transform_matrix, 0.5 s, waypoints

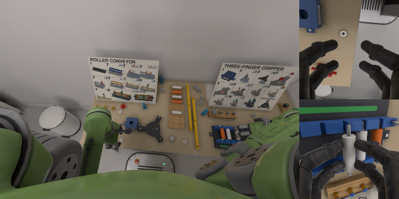R 310 -489 71, 0 34 -94, 0 94 34, 13, tips 19 -14 146, 18 15 146, -18 15 146, -18 -14 146. L 216 179 161, 0 0 -100, -100 -6 0, 33, tips 18 25 146, 18 -25 147, -18 -25 147, -18 25 147. Base. Camera 95 3 813, 47 4 -88, 8 -100 0
right matrix: -1.000 0.001 0.001 0.310 0.002 0.941 0.338 -0.489 -0.001 0.338 -0.941 0.071; gripper: 0.013; thumb: 0.019 -0.014 0.146; index: 0.018 0.015 0.146; middle: -0.018 0.015 0.146; ring: -0.018 -0.014 0.146
left matrix: 0.058 -0.998 -0.002 0.216 -0.998 -0.058 0.001 0.179 -0.001 0.002 -1.000 0.161; gripper: 0.033; thumb: 0.018 0.025 0.146; index: 0.018 -0.025 0.147; middle: -0.018 -0.025 0.147; ring: -0.018 0.025 0.147
base: 0.000 0.000 0.000

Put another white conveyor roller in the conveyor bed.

right matrix: -1.000 0.001 0.002 0.311 0.002 0.945 0.327 -0.489 -0.001 0.327 -0.945 0.059; gripper: 0.000; thumb: 0.019 0.001 0.140; index: 0.018 -0.007 0.136; middle: -0.018 -0.007 0.136; ring: -0.018 0.007 0.136
left matrix: 0.058 -0.998 -0.002 0.216 -0.998 -0.058 -0.001 0.179 0.001 0.002 -1.000 0.161; thumb: 0.018 0.024 0.146; index: 0.018 -0.025 0.146; middle: -0.018 -0.025 0.146; ring: -0.018 0.025 0.146
